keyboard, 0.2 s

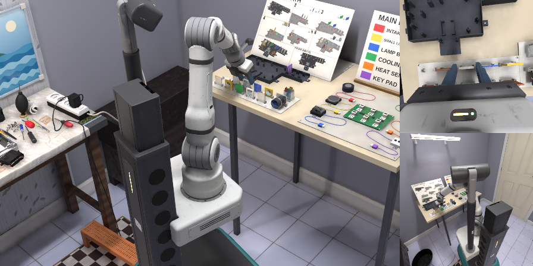R 117 1121 1967, 30 90 33, 74 0 -68, 44. Base. Camera 1968, -4 57 82, 100 7 0

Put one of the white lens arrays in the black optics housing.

> a1 f4
